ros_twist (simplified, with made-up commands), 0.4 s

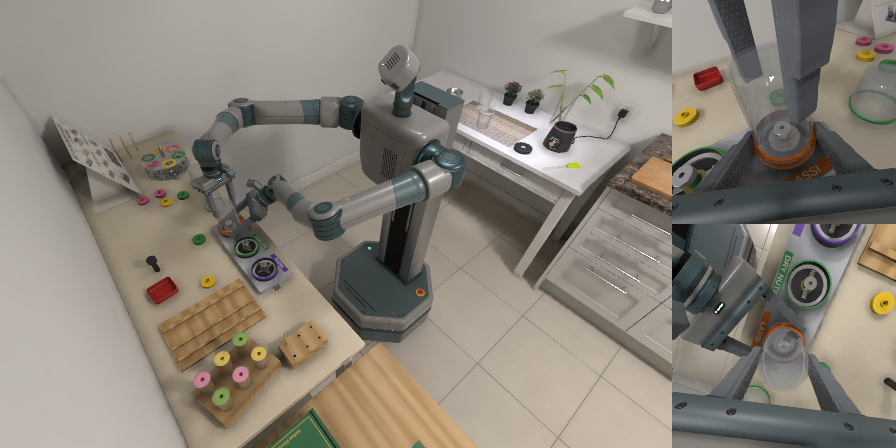R 656 -283 135, 0 1 -100, 97 22 0, 72. L 654 -283 41, 76 -30 -58, -37 -93 0, 92. Base. Camera 938 711 1048, -44 -53 -72, -77 64 0

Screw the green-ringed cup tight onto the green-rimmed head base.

right_twist: {linear: {x: 0.000, y: 0.000, z: 0.006}, angular: {x: 0.01, y: 0.00, z: 0.00}}
right_gripper: {position: 0.098}
left_twist: {linear: {x: -0.004, y: 0.002, z: 0.003}, angular: {x: -0.01, y: -0.01, z: 0.00}}
left_gripper: {position: 0.110}
cmd_vel: {linear: {x: 0.000, y: 0.000}, angular: {z: 0.000}}
